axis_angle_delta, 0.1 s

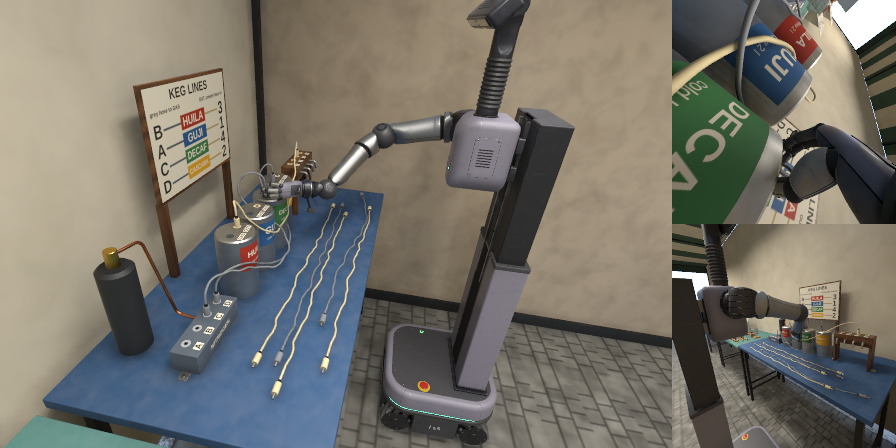R 699 76 227, 98 -21 -6, 21 95 22, 25, tips 12 20 104, 20 58 105, 5 58 106, -8 34 54. Base. Camera 305 1144 726, 13 -87 -48, -98 -17 5

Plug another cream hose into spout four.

position: -1.6 0.3 0.2; rotation: -0.65 0.76 -0.05 0.2; gripper: 2.4; thumb: 0.1 0.1 0.1; index: 0.0 0.1 0.0; middle: 0.0 -0.1 0.0; ring: 0.0 0.0 0.0
base: 0.0 0.0 0.0
